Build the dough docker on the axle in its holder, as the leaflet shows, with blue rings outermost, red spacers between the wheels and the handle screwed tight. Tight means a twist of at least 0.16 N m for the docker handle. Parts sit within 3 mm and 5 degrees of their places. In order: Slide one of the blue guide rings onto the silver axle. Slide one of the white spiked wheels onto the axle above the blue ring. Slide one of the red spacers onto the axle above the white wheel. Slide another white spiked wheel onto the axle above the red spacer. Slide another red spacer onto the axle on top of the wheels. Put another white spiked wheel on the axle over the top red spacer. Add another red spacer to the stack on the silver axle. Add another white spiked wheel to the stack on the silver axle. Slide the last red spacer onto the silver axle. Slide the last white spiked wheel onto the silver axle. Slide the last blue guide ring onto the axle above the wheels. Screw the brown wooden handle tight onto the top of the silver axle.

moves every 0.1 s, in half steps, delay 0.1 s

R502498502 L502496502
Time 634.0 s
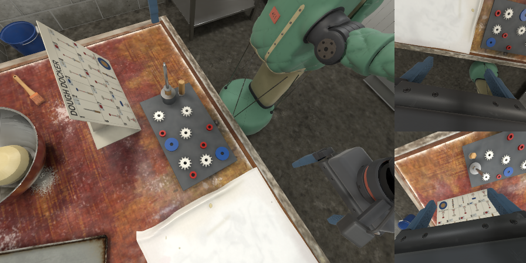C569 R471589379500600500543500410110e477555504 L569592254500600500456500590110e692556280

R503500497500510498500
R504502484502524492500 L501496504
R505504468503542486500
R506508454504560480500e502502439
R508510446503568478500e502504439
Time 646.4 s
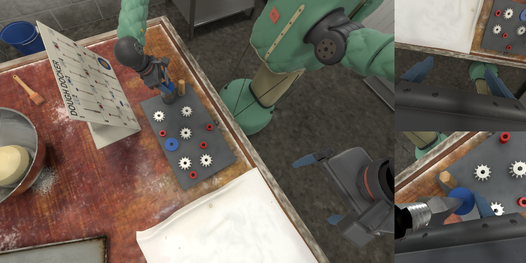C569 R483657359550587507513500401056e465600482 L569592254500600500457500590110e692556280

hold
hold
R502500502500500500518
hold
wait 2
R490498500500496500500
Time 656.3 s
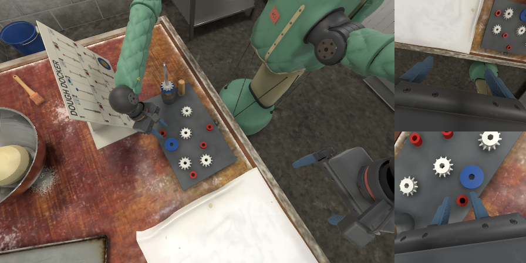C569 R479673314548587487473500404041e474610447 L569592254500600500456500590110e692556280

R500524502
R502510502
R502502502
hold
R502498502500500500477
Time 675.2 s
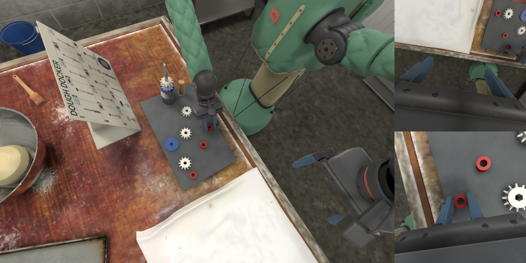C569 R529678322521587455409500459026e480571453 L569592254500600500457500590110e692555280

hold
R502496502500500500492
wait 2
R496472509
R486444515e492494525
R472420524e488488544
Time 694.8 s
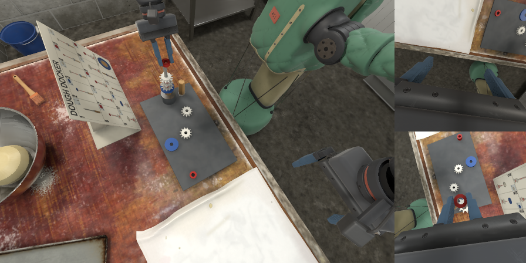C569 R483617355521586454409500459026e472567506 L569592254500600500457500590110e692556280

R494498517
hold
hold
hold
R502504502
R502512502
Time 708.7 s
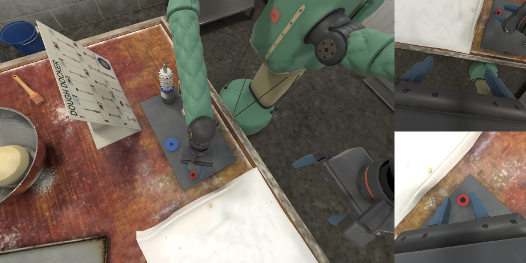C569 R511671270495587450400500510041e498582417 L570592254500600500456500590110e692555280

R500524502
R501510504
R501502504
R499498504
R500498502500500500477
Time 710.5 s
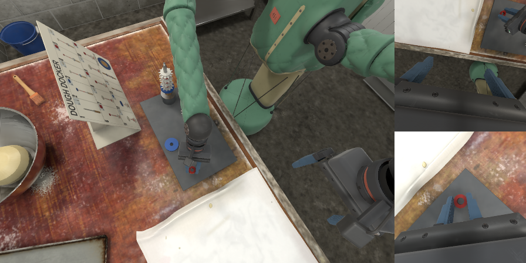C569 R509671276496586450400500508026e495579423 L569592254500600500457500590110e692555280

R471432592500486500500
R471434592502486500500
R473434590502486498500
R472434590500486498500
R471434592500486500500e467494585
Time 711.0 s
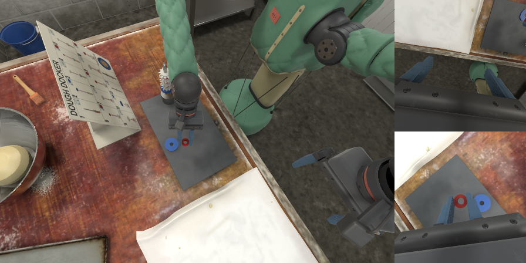C569 R501653299502587450400500496026e483570448 L569592254500600500456500590110e692555280

R471434594500486500500e472490586
R473434590500488498500e475496583
R471434592502488498500e474506586
R471434592502486500500e477510585
R471434592500486500500e481508586
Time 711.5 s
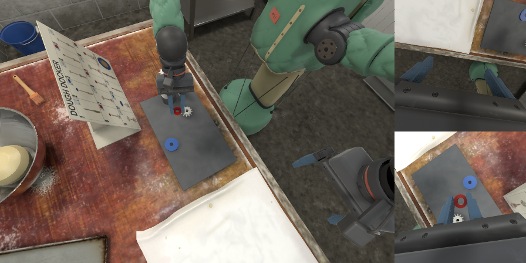C569 R494637322508586450401500484026e476565474 L569592254500600500457500590110e692556280

R471434592500488500500
R471438592500492500500
R473444590502494498500
R473456582
R479470567e499504551
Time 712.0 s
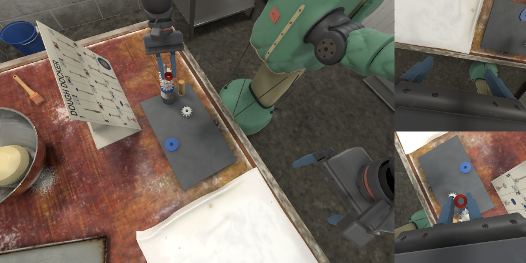C569 R486621346512586451403500476026e473565500 L569592254500600500457500590110e692556280

R485482550500500500500
R493492533
R496498518
R498498508
hold
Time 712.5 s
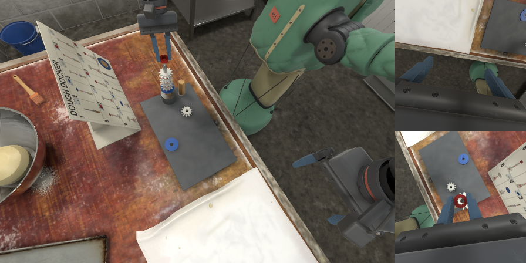C569 R482617357513587452403500475026e473565511 L569592254500600500457500590110e692556280

hold
R501504504
R501512504
R501518504
R502524502
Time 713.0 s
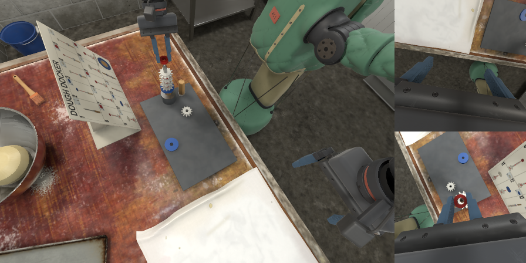C569 R482619358513587452403500475026e473566511 L569592254500600500457500590110e692556280

R502536502
R502544502
R501540504
R501528504e495512487
R502516502
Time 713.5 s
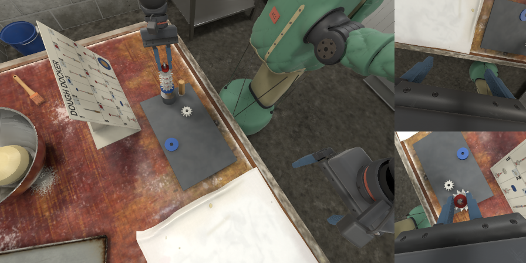C569 R482629358513587452403500475026e471570511 L569592254500600500457500590110e692556280

R502508502
R502504502
hold
hold
R501498504500500500518
hold
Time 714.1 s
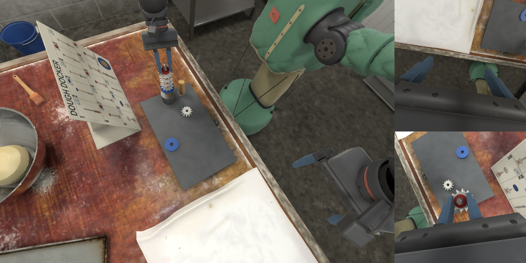C569 R482631358513587452403500475026e471570510 L569592254500600500457500590110e692556280

hold
hold
R506490493
R515478479504496501500
R537470465509490504500
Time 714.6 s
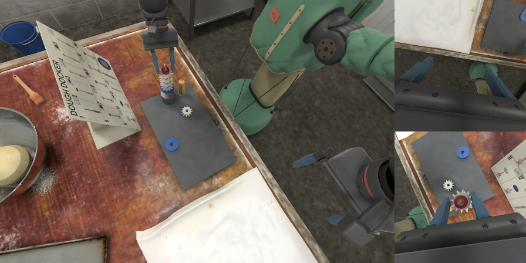C569 R483631357513587452403500475044e471570510 L569592254500600500456500590110e692556280

R563468455517482506500
R578486454523478509524
R580514456524476510500e520474384
R565548467524474510500
R539574480524474512500
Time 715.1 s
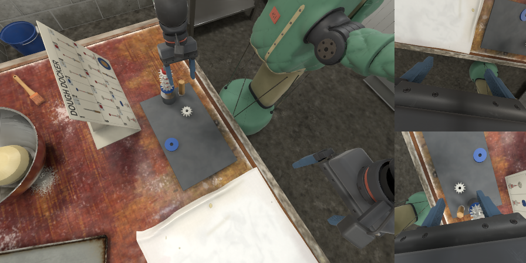C569 R499629345514595471409500458068e475562489 L570592253500600500457500590110e692556280

R518590494522476513500
R508596500519476515500
R503596503519476515500e507530424
R502592502519478515500e511526425
R504586501517480514500
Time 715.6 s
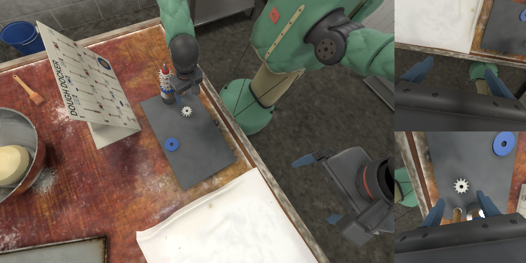C569 R503654343506600493421500439068e476567469 L569592254500600500457500590110e692556280

R503570503510486510500
R501552504505494505500
R499534504
R499518504
R502506502
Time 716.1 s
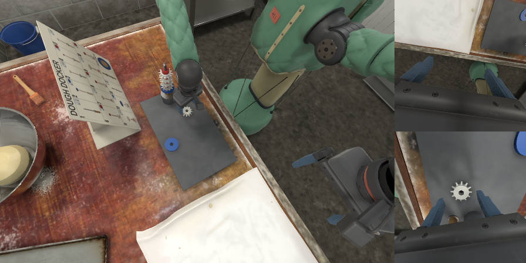C569 R503670343500600500426500432068e477572460 L569592254500600500457500590110e692555280

hold
hold
hold
R498522502
R498544502
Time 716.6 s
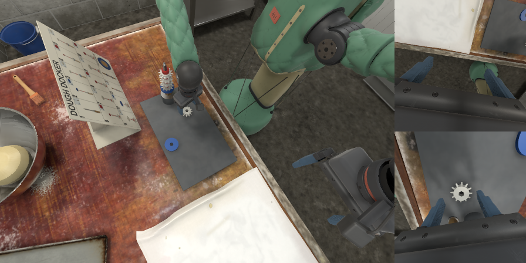C569 R503671342500600500426500432068e477573459 L569592254500600500457500590110e692556280

R500544502
R500526502e500520482
R500512502
R502502502
hold
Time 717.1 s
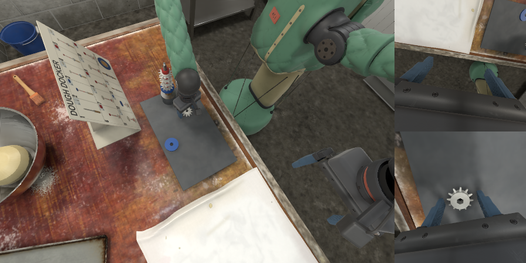C569 R503680342500600500426500432068e476577457 L569592254500600500457500590110e692556280

R502498502500500500476
R500498502
hold
hold
hold
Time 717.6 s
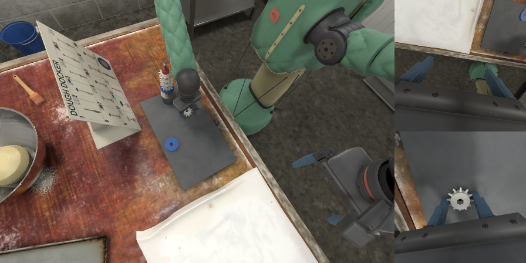C569 R503680342500600500426500432052e476577457 L569592254500600500457500590110e692556280

hold
R502496502500500500491
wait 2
R502470502
R499440504
R497410505
R498396510500502500500e511458515
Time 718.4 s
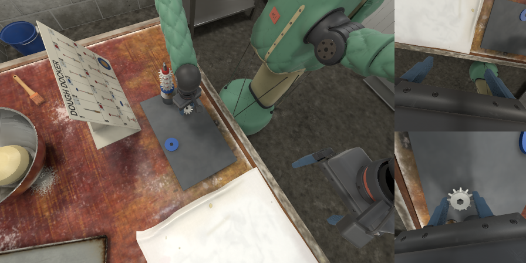C569 R502672342500600500426500432051e477574459 L569592254500600500457500590110e692556280

R493384513500510500500e514448520
R490384516500518500500e514450522
R486386517500526500500e516452522
R483386519500532500500e517452522
R481388522500532500500e519452525
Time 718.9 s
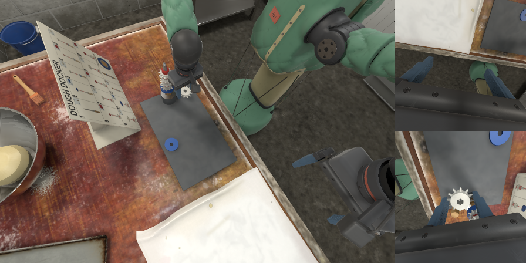C569 R500643346500600500417500444051e480559467 L569592254500600500457500590110e692556280

R477392528500532500500
R463402535500532500500
R450420540500530500500
R441450542500524500500
R442482540502514500500e493504523
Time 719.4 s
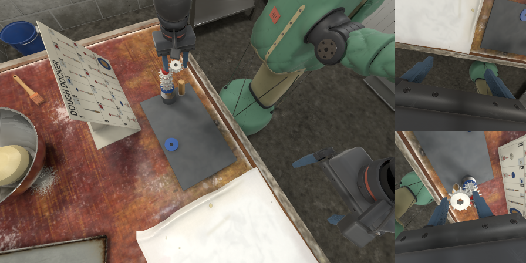C569 R490618353500600499405500470051e484547479 L569592254500600500457500590110e692556280

R454500531502506500500e493508511
R471502520
R489500512
hold
hold
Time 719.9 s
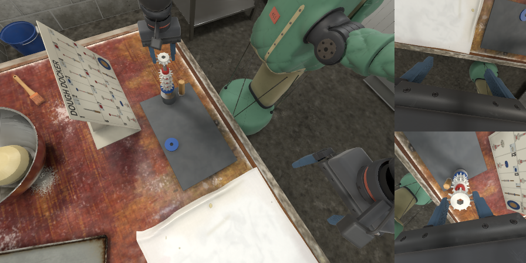C569 R481618359500600500403500474051e483547485 L569592253500600500456500590110e692556280

hold
R500504502500502500500
R500512502
R502520502498502500500
R503524503
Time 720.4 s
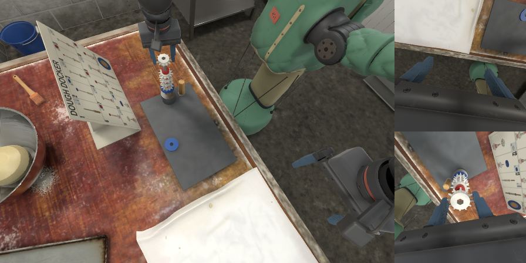C569 R481620359500600500403500475051e483548485 L569592254500600500457500590110e692556280

R501528504
R501530504
R502526502
R502518502
R502510502
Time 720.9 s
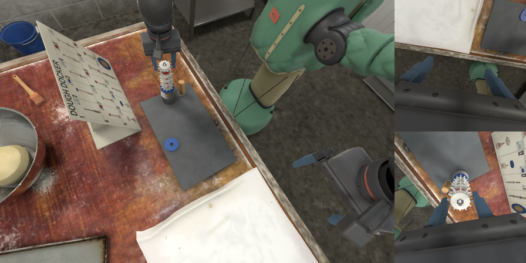C569 R481628359500600500403500476051e481551485 L569592254500600500457500590110e692556280

R502506502
R502502502
hold
hold
R501498504500500500517
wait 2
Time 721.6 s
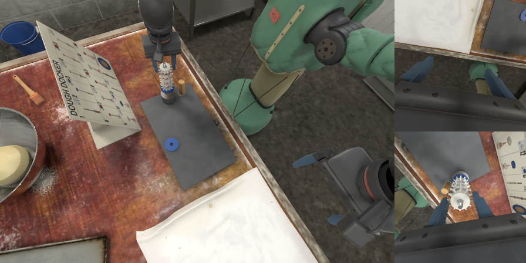C569 R482630359500600500403500476051e480552485 L569592254500600500457500590110e692556280

hold
R502496498
R507498479500502500500
R510504455498506500500e507506440
R513522431496520499500
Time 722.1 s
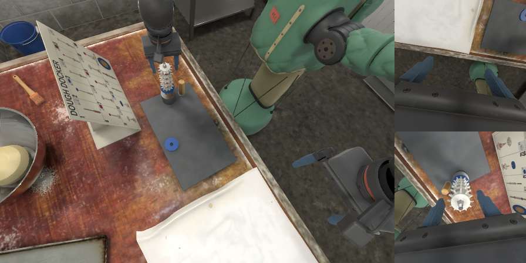C569 R482630357500600500403500476068e480552483 L569592254500600500456500590110e692556280

R513538417492536500504
R512554412487548501500
R509558414485554501500
R509560414483556502500
R509560416485556505500e525520409
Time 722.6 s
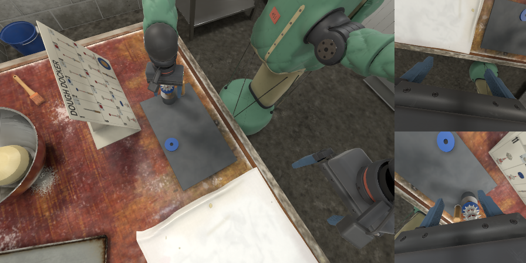C569 R485641336499600493400500509072e483555464 L569592253500600500457500590110e692556280

R508560418485556505500e532518405
R508562418484556507500
R507562424488554508500
R506558428488550508500
R505552440490538506500
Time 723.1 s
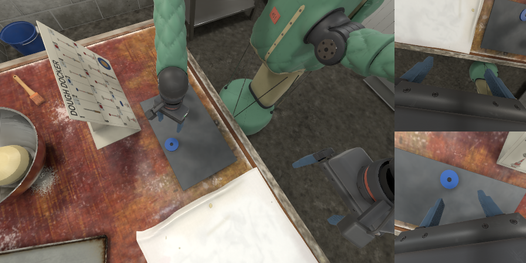C569 R487658313489598484417500556072e492558442 L569592253500600500457500590110e692556280

R504546456494524507500
R503536476497512503500
R502524492498504502500
R500510500
hold
